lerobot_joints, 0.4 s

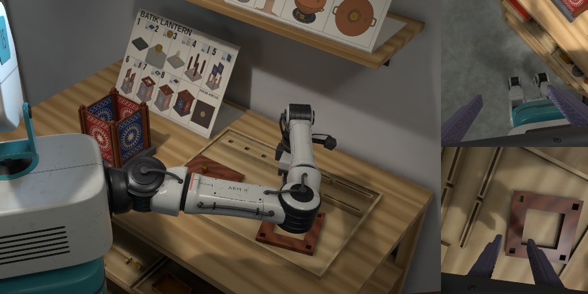R joints 112 113 -108 95 -97 93 -73, 240 -638 882, 1 1 -100, -83 56 0, 50. L joints 150 32 -100 106 -35 99 -107, 284 112 1211, 0 0 -100, 0 -100 0, 128. Torso joints 347. Base. Camera -885 -145 1991, 76 -21 -61, -25 -97 1
{"right_j1.pos": 111.6, "right_j2.pos": 113.0, "right_j3.pos": -107.6, "right_j4.pos": 94.8, "right_j5.pos": -97.3, "right_j6.pos": 92.6, "right_j7.pos": -72.9, "right_grip.pos": 39, "left_j1.pos": 150.2, "left_j2.pos": 32.3, "left_j3.pos": -100.1, "left_j4.pos": 105.7, "left_j5.pos": -35.2, "left_j6.pos": 99.0, "left_j7.pos": -106.7, "left_grip.pos": 100, "t1.pos": 347.0, "forward.pos": 0.0, "left.pos": 0.0, "turn_left.pos": 0.0}

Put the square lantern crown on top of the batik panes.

{"right_j1.pos": 110.9, "right_j2.pos": 114.2, "right_j3.pos": -109.1, "right_j4.pos": 91.6, "right_j5.pos": -98.3, "right_j6.pos": 90.0, "right_j7.pos": -77.1, "right_grip.pos": 38, "left_j1.pos": 150.2, "left_j2.pos": 32.3, "left_j3.pos": -100.1, "left_j4.pos": 105.6, "left_j5.pos": -35.2, "left_j6.pos": 99.0, "left_j7.pos": -106.7, "left_grip.pos": 100, "t1.pos": 346.9, "forward.pos": -0.2, "left.pos": 0.1, "turn_left.pos": 0.0}
